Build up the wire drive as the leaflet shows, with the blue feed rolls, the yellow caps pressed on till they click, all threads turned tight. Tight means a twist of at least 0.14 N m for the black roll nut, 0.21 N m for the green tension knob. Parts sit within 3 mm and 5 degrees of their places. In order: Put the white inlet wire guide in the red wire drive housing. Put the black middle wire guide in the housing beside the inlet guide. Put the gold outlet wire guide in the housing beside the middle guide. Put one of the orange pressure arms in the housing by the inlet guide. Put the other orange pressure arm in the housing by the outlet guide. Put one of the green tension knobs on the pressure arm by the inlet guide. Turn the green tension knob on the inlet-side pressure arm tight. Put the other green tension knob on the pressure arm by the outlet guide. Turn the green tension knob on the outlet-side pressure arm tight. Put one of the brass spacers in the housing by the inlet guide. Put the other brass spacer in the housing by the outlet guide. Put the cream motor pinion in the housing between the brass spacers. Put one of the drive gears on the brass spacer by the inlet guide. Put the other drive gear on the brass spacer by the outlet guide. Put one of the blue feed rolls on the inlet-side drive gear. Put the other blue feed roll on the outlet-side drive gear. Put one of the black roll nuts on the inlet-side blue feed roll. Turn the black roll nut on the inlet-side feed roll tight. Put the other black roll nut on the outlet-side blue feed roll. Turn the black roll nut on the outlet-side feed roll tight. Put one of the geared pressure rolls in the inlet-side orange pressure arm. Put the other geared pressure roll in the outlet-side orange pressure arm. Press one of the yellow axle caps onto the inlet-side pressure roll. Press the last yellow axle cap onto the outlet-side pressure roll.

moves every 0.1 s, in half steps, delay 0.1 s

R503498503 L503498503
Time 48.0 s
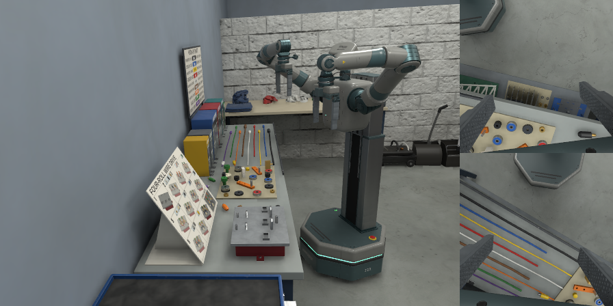C519 R574586742500600500531500405128e558535824 L599601611500600500531500405128e684534618

R503494503 L503494503
R503486503e499490498 L503484503e494486500
R501470504e499474498 L501468504e494470500
R501454504e499458498 L501452504e494454500
R501442504e500450497 L501440504e493446501
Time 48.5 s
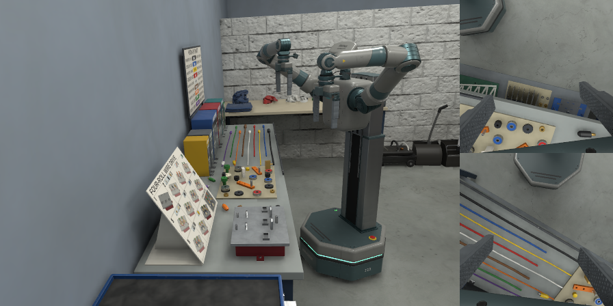C519 R574583742500600500531500405128e558531824 L599598611500600500531500405128e684530618

R503436503e500446497 L503434503e494444502
R501436502e499446496 L501434502e494444502
R501440502e499448496 L501440502e493444501
R503444503e497448497 L501444502e493446501
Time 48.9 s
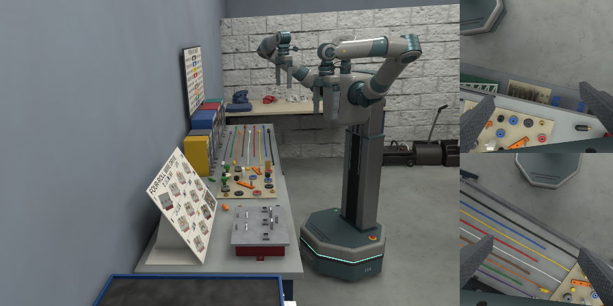C519 R574572742500600500531500405128e559521824 L599587611500600500531500405128e684520618

R501446504e499450498 L501446504e494446500
R501448504e499450498 L501446504e494448500
R501448504e499450498 L501446504e494448500
R503446503e497450497 L503444503e494448500
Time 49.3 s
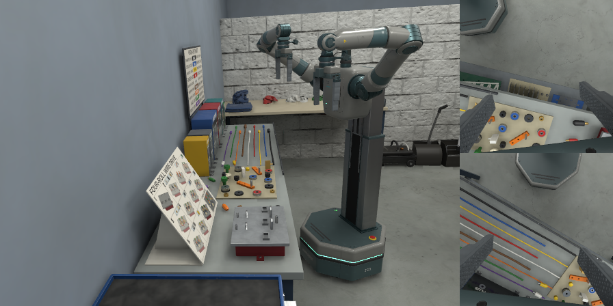C519 R574563742500600500531500405128e559512824 L599578611500600500531500405128e684511618

R503446503e497450497 L503446503e494448500
R503448503e497450497 L503446503e494448500
R503448503e497450497 L503448503e494448500
R501454504e496452498 L501452504e493450498
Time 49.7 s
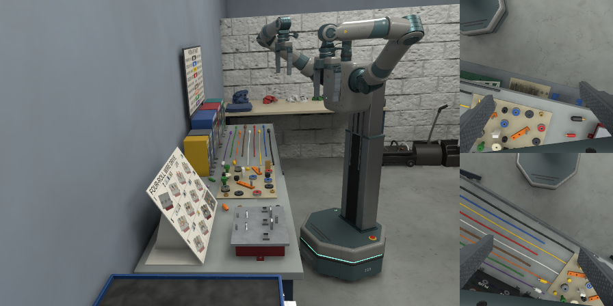C519 R574554742500600500531500405128e559503824 L599569610500600500531500405128e684502618

R501464504e494460500 L501464504e495458497
L501478504
L503490503
hold
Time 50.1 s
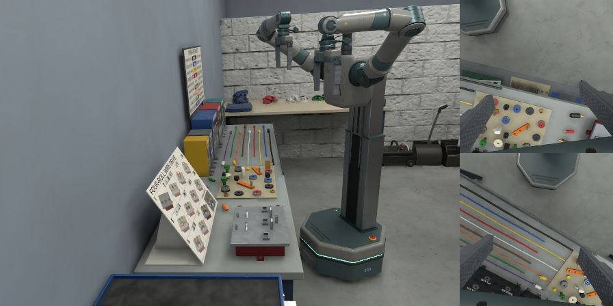C519 R574549742500600500531500405128e558498824 L599564611500600500531500405128e684497617

hold
hold
hold
B500501500
B502505500
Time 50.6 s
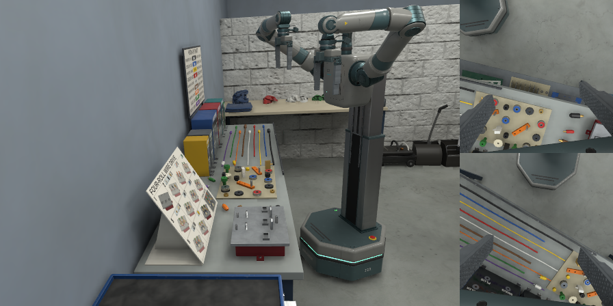C519 R574549742500600500531500405128e558498824 L599564611500600500531500405128e684497617

B504510500
B507515500
B509520500
B511526500
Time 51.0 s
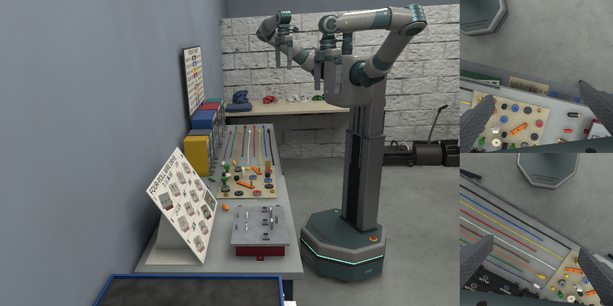C519 R573549738500600500531500405128e558498818 L598563606500600500531500405128e683497611

B513531500
B515535499
B517539499
B519543500
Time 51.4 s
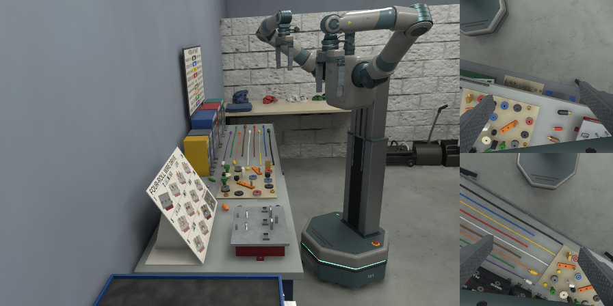C519 R572549723500600500531500405128e556498802 L597564591500600500531500405128e682497595

B520548500
B522552500
B524555500
B525558500
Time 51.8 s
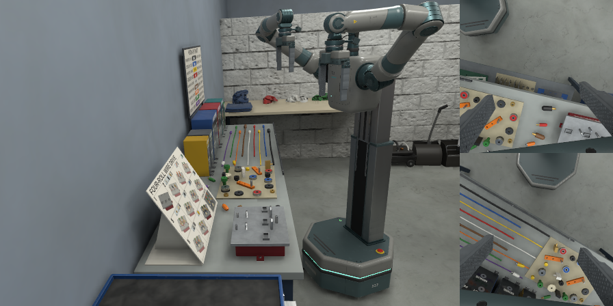C519 R570549700500600500531500405128e554498778 L595563568500600500531500405128e680497572

B526561499
B527563499
B528565500
B529567500
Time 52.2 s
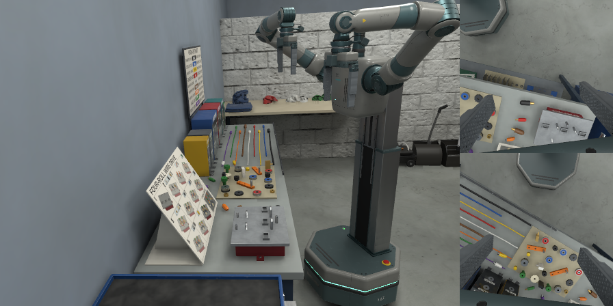C519 R567549672500600500531500405128e552498750 L592564540500600500531500405128e677497543

B529568499
B529569499
B530569500
B530569500
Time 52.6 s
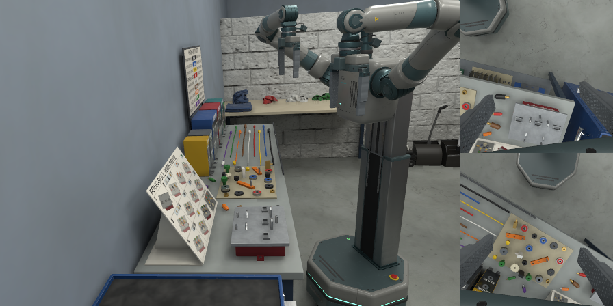C519 R564549640500600500531500405128e549498718 L589564508500600500531500405128e674497511

B530569499
R501498504 B529569499
B529567500
B528566500
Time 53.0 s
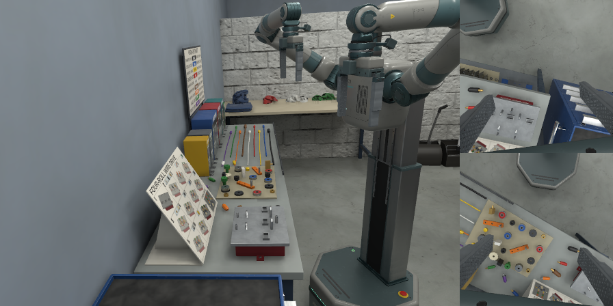C519 R561549608500600500531500405128e546498687 L585564476500600500531500405128e671497479

B527564500
B526561499
B525558499
B524556500
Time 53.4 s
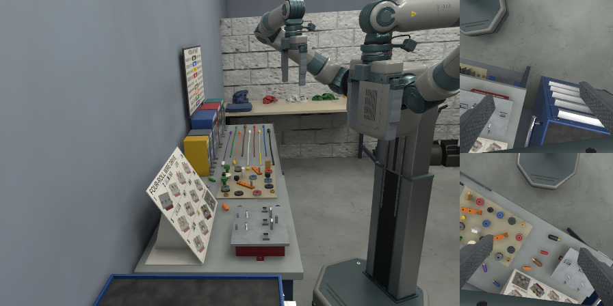C519 R559549579500600500531500405128e544498658 L583564447500600500530500405128e668497450

B523553500
B521549500
B519544500
B517540500
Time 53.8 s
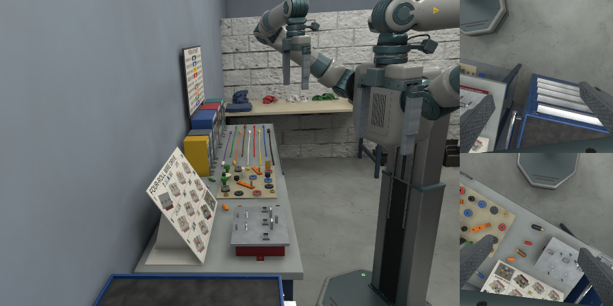C519 R556549555500600500531500405128e541498635 L580564423500600500530500405128e665497427

B516536499
B514532499
B511527500
B509522500
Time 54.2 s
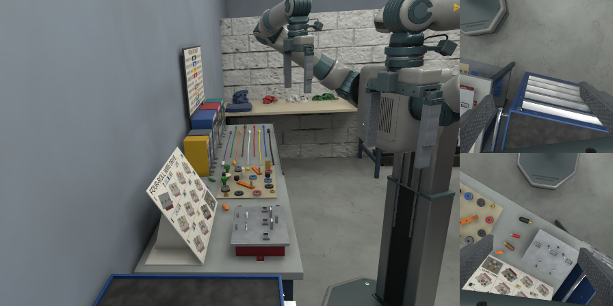C519 R554549539500600500530500405128e540498621 L578564407500600500530500405128e664496412

B507516500
B505511500
B503506500
hold
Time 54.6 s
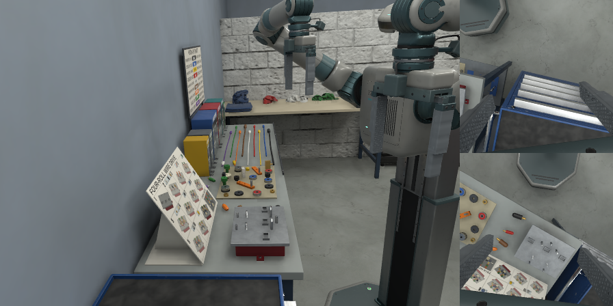C519 R554549532500600500530500405128e539498615 L578564400500600500530500405128e663496407

hold
hold
hold
hold
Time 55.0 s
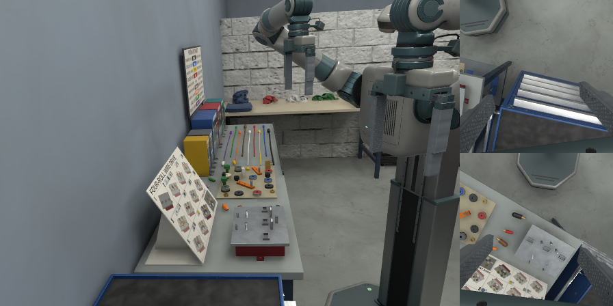C519 R554549533500600500530500405128e539498614 L578563401500600500530500405128e663497407

hold
hold
hold
hold
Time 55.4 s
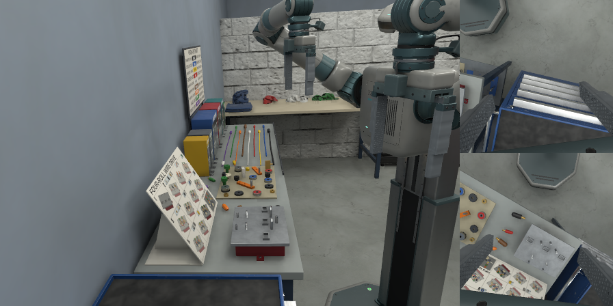C519 R554549532500600500530500405128e539498614 L578564400500600500530500405128e663497406

R498508523
R491520542500502500500
R481538574500506500500
R475552600500510500500e489542598
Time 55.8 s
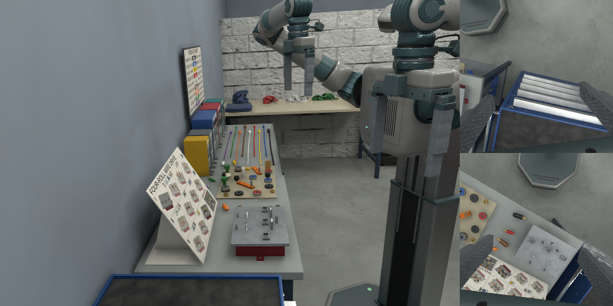C519 R553551536500600500530500405128e538500620 L578564400500600500530500405128e663497406

R469562621500514500500e495552620
R468568632500516500500e501560631
R468570638500516500500e508568635
R466572636500516500500e516574636
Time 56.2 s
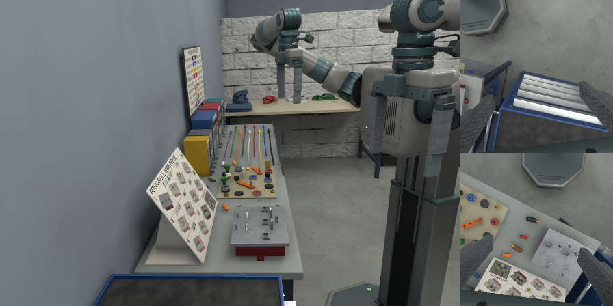C519 R547562556500600500522500402128e538510642 L578564401500600500530500405128e663497407

R466572636500516500500e526576633
R466572636500516500500e535582630
R466572636503514500500e543580624
R466572636503514500500e552582619
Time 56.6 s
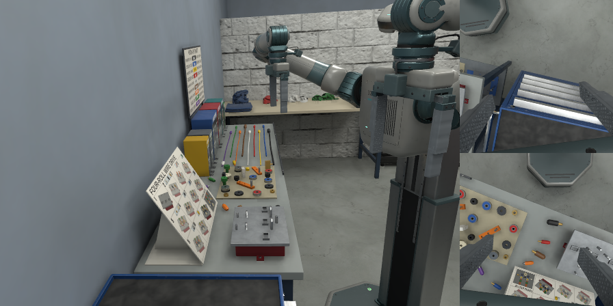C519 R541574578500600499513499401128e544523666 L578564400500600500530500405128e663497406

R466572636503516500500e562582616
R466572636500516500500e571582608
R466572636500516500500e580578603
R468570635501516502500
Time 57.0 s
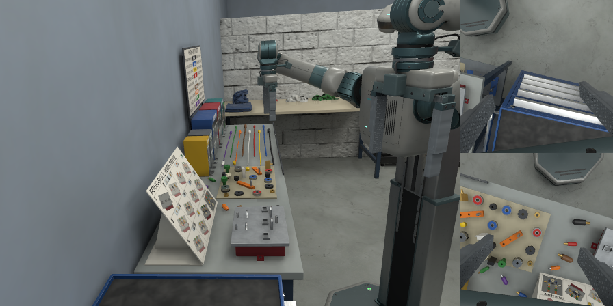C519 R535587601500600499504499400128e556538685 L578564401500600500530500405128e663497406

R470568628501516502500
R471562617501514502500
R475552600501512502500
R479542581
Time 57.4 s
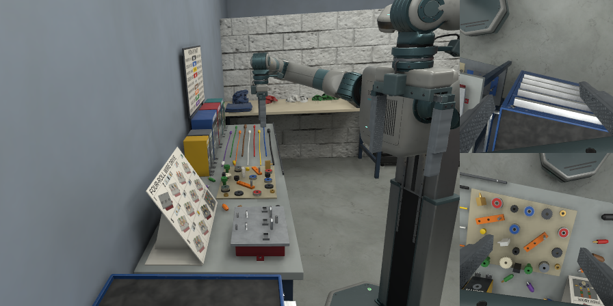C519 R529598623500600499495499400128e570549698 L578563401500600500530500405128e663497406

R487530559501506502500
R491520539
R495510522
hold
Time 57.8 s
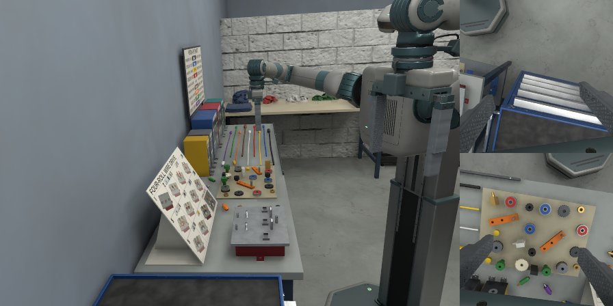C519 R527604633500600499492499400128e575552702 L578563401500600500530500405128e663497406

hold
hold
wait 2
R502496499
R503496497
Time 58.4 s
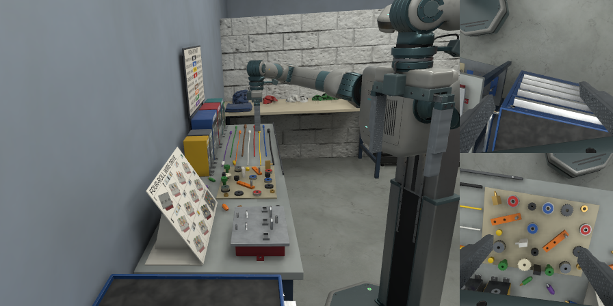C519 R527604634500600500492500400128e575552702 L578563401500600500530500405128e663497406

hold
hold
hold
R497516505500510500460
R489536509502522499460
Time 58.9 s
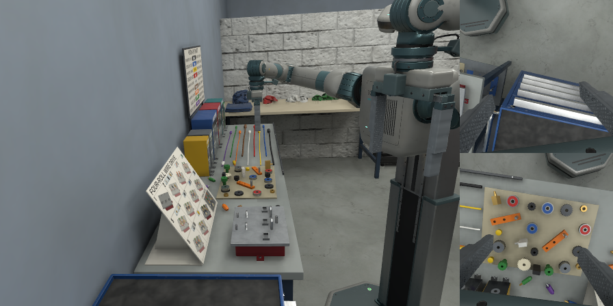C519 R527604633500600500491500400128e575552702 L578563401500600500530500405128e663497406

R479560513502542499460
R473574515500556500460
R467584517500566500460
R469586519501568502470
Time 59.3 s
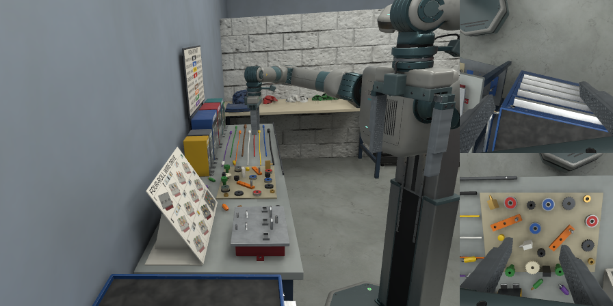C519 R523614635501600500467500406046e575555702 L578564401500600500530500405128e663497406

R467586517501570502500
R469586516500570503500
R467586517500570503500e488510492
R469586519500568503500e487510490
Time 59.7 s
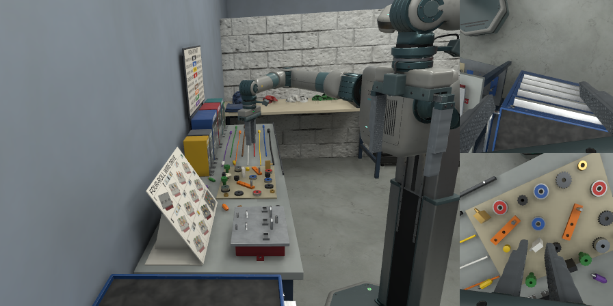C519 R517630638501600500432501427026e573558701 L578563401500600500530500405128e663497406

R469586519500568503500e481510487
R470586517498568501500e478514487
R470580515498564501500e474512485
R475570514500556500500
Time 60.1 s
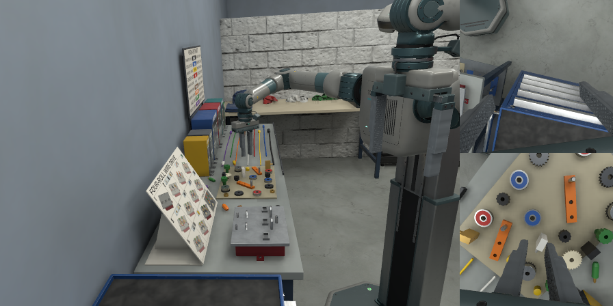C519 R511645641501600500408501460026e570559699 L578564401500600500530500405128e663497406

R481552511501540502500
R487536509501524502500
R494520505
hold
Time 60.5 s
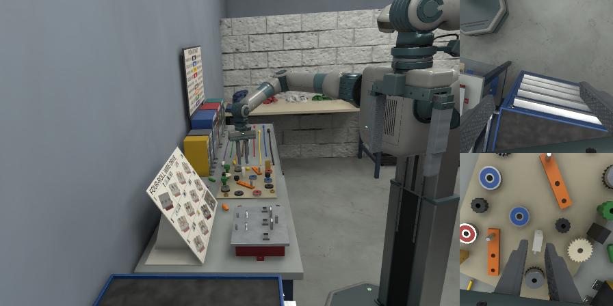C519 R508654643501600500402501482026e567561697 L578563401500600500530500405128e663497406

hold
hold
R502512499498500501500
R502526499
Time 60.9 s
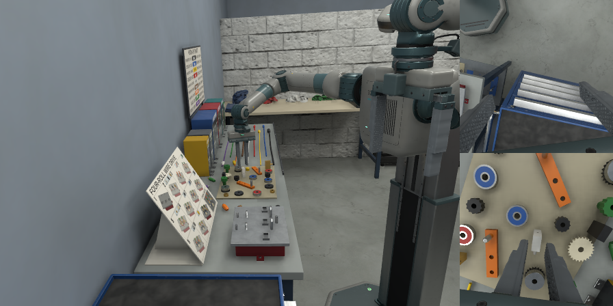C519 R507655643500600500402500482026e567561697 L578563401500600500530500405128e663497406

R504538499
R503542500
R502534499
R502526499
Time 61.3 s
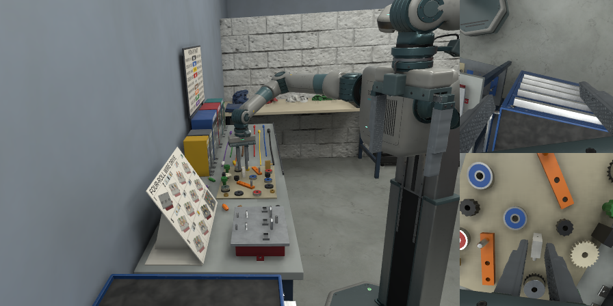C519 R507662643501600500402500482026e566563696 L578563401500600500530500405128e663497406

R502512499
hold
hold
hold
R503498500500500500474
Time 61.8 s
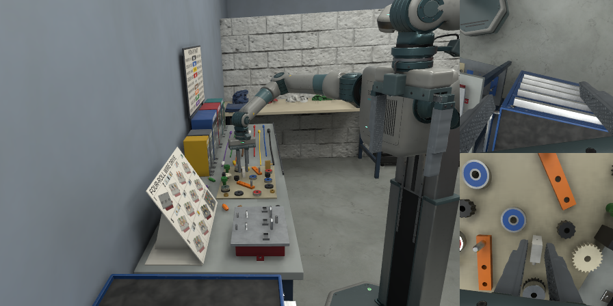C519 R507664643500600500402500482026e566563696 L578563401500600500530500405128e663497406

hold
hold
hold
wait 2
R503476500
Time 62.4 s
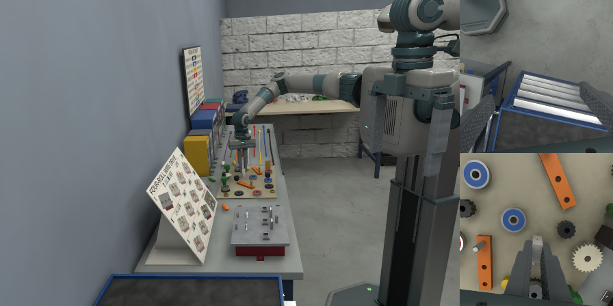C519 R507664643500600500402500482013e566563696 L578563401500600500530500405128e663497406

R503450500
R503410497
R502384487
R505384451e488470492 Le494500500
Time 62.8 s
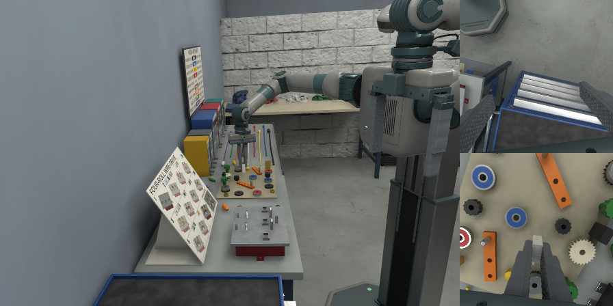C519 R508652642500600499402500482013e568561698 L578563401500600500530500405128e663497406

R509404408500502500500e454472468
R510436370500504500500e426474445
R512462351502506499500e408476426
R513478342500508500500
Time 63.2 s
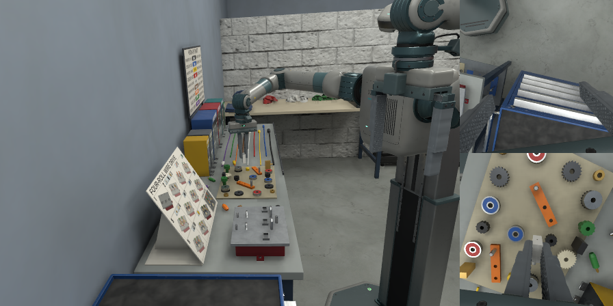C519 R509639624500600500401500484013e559556691 L578564401500600500530500405128e663497406

R514482338500508500500
R516484340498508501500
R517484338497508500500e406486383
R516484340497508500500e412486378
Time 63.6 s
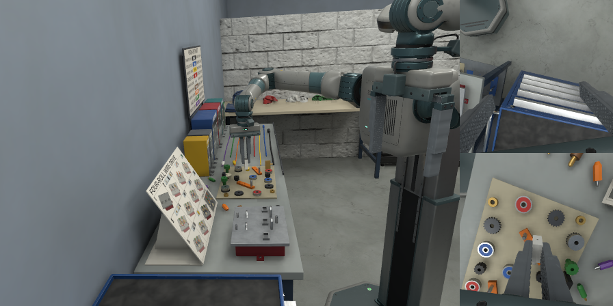C519 R511636596500600501401500489013e542554674 L578564401500600500530500405128e663497406

R514482338497508500500e416484364
R514484338500508500500e423488361
R516484340500508500500e432488356
R514484341498508501500e442488352
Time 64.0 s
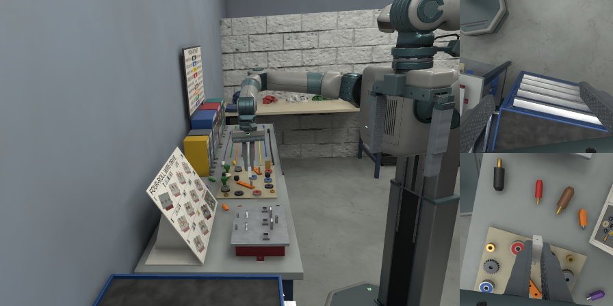C519 R513634569500600501400500494013e529551650 L578564400500600500530500405128e663497406

R514484341498506501500
R514484341498506501500
R516484340498508501500
R514484341498508501500
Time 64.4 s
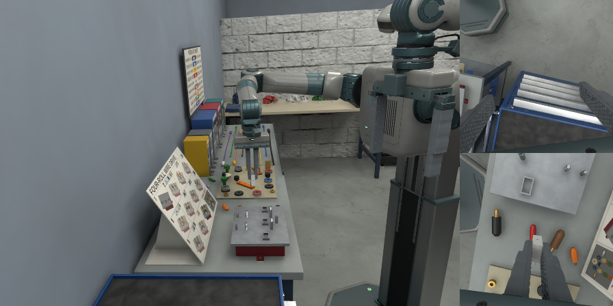C519 R515631541500600501400500498013e521549624 L578564400500600500530500405128e663497406

R514484341497508500500
R514484341497508500500e501494344 L503498503
R514484341498508501500e511496341
R514482341497508503500
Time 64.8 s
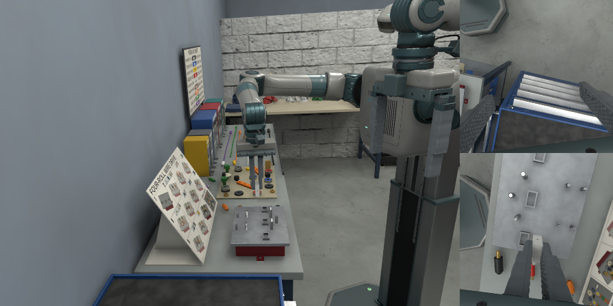C519 R517629513501600501400501503013e521549597 L578564400500600500530500405128e663497406

R513484342497508503500
R512492351497506503500
R511506367
R509532406498502501500
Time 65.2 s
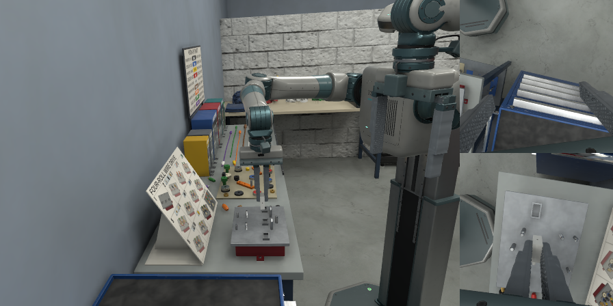C519 R519628487501600501400501507013e526550571 L578564400500600500530500405128e663497406

R504552444
R500556479
R499544496
R500524503
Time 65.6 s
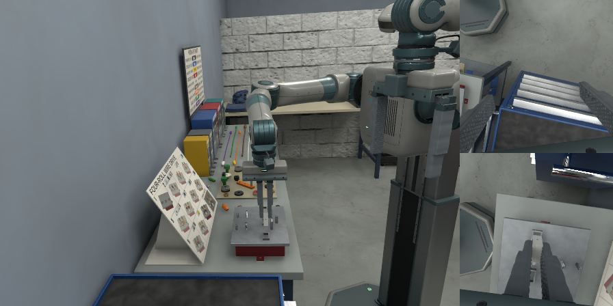C519 R519636479500600500400500508013e529556564 L578564400500600500530500405128e663497406

hold
R503502503
hold
hold
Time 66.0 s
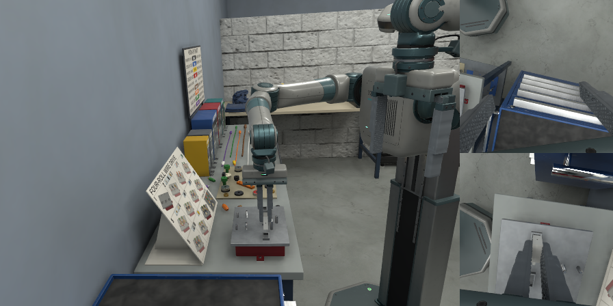C519 R519638479500600500400500508013e529557563 L578564400500600500530500405128e663497406

hold
hold
R501498504
R501498507
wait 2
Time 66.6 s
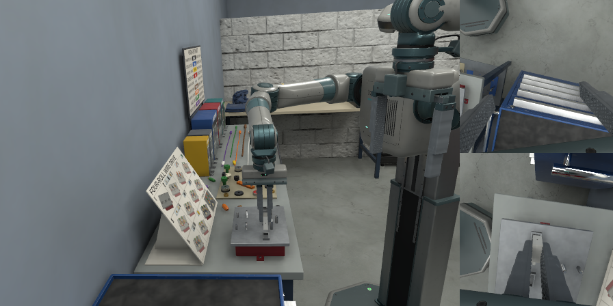C519 R519638480500600500400500508013e529557564 L578564400500600500530500405128e663497406

R501496504
hold
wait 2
R504512507
R505526512
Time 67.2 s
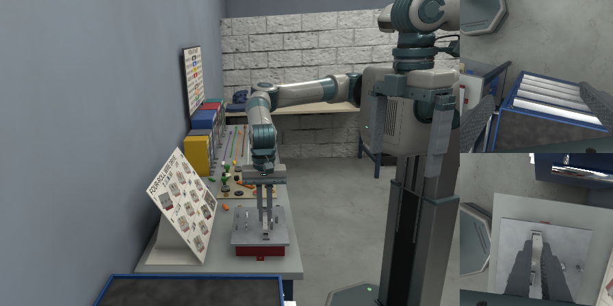C519 R519638480500600500400500508013e529557564 L578564400500600500530500405128e663497406

R506532513
R503526510
R502516506
hold
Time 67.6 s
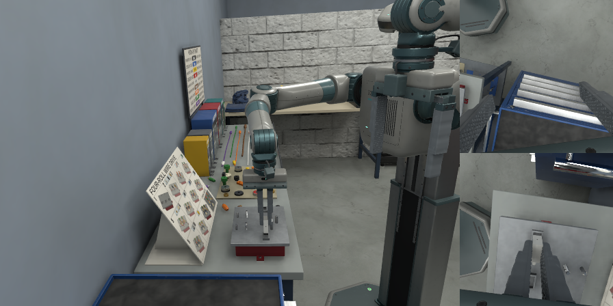C519 R520643481500600500400500508013e528560565 L578564400500600500530500405128e663497406

hold
hold
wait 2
R501500504
R501504504
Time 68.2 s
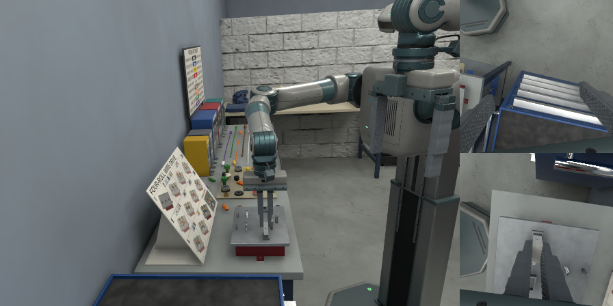C519 R520644481500600500400500508013e528560565 L578564400500600500530500405128e663497406

R501508504
R503510503
R501512502
R501512502
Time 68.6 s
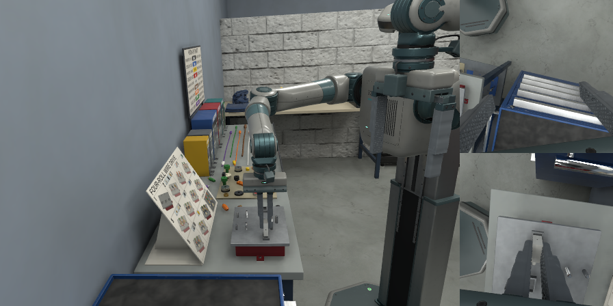C519 R520646482500600500400500508013e529562565 L578564400500600500530500405128e663497406

R501512502
R503510503
R503506503
hold
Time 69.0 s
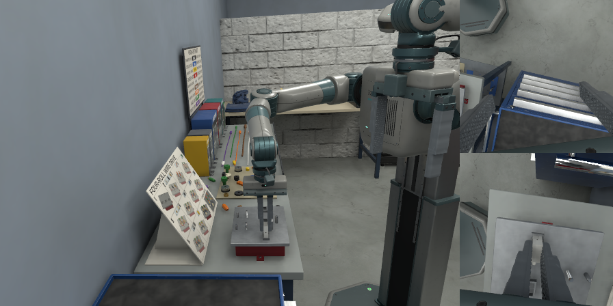C519 R520648481500600500400500508013e529563565 L578564400500600500530500405128e663497406

hold
R501500504500500500510
hold
hold
hold
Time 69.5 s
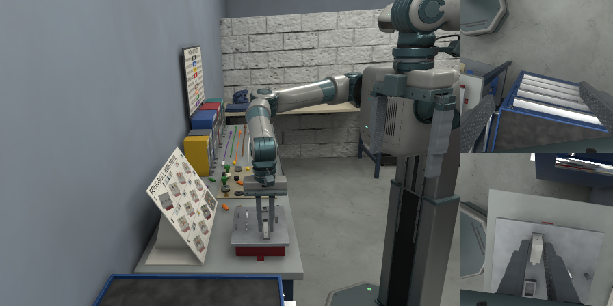C519 R520648482500600500400500508023e529563565 L578564400500600500530500405128e663497406

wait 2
R501498502
hold
R501484502
R503462503
R500432516
